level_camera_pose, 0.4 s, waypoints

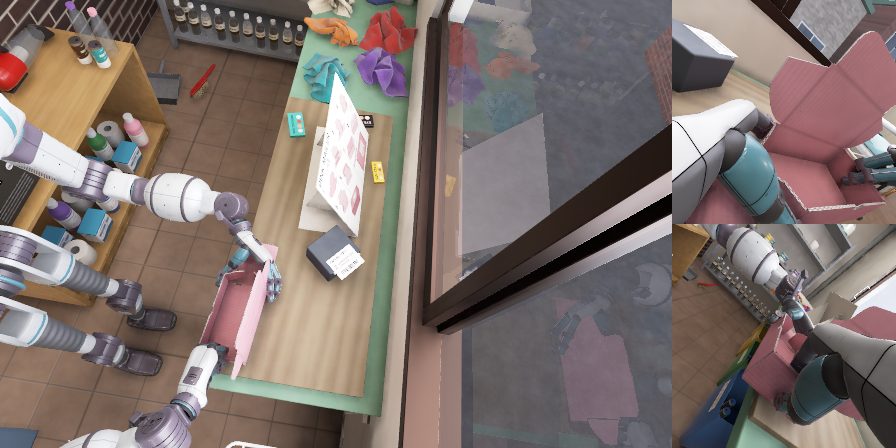R -186 1082 116, 31 92 24, 13 -29 95, 0, tips 22 48 152, 24 73 154, 9 56 79. L -140 1086 304, -23 37 -90, -97 -1 24, 119, tips 21 21 147, 29 -132 153, 6 -131 154. Base. Camera 1949, 10 90 43, 99 -11 0
R453771279531592524513471595000t500500500i500500500m500500500 L465772326477537410403499524119t500500500i500500500m500500500 B500500500

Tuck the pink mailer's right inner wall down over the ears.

R453773279531592524513471595000t501515495i503485495 Lt501499500i501501501
